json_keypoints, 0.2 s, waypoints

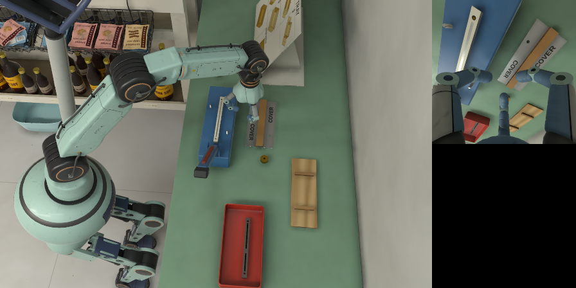R 494 234 100, -6 -2 -100, 100 -6 -6, 44, tips 0 -30 132, 26 15 133, -26 15 133. Base. Camera 512 -677 1334, -7 53 -84, 100 8 -4
{"arm": {"points": [501.6, 236.5, 219.7, 462.1, 236.4, 101.9, 526.3, 232.4, 98.0], "thumb": [0.0, -29.8, 132.3], "index": [26.4, 14.9, 132.7], "middle": [-26.3, 15.1, 132.6]}, "base": [0.0, 0.0, 0.000]}

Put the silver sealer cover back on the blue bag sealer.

{"arm": {"points": [535.3, 247.8, 192.9, 501.3, 247.7, 73.4, 565.2, 243.8, 72.4], "thumb": [0.0, -29.7, 132.3], "index": [25.8, 14.6, 132.5], "middle": [-26.4, 15.0, 132.5]}, "base": [-0.1, 0.0, 0.000]}
